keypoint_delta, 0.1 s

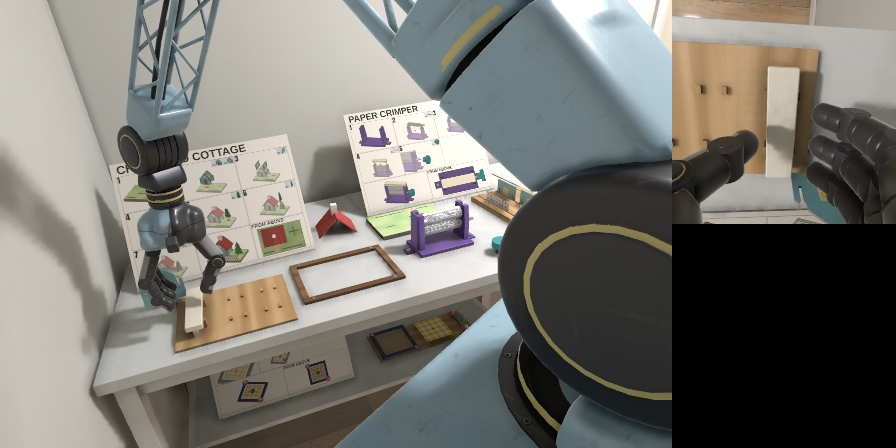R -330 432 660, -5 100 -2, -95 -6 -30, 44, tips 0 -35 175, 30 32 178, 0 33 178, -30 33 178. Camera 513, -4 44 90, 100 10 0

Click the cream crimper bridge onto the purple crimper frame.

R501501500504501502495500500t500499500i500501500m500500500r500500500
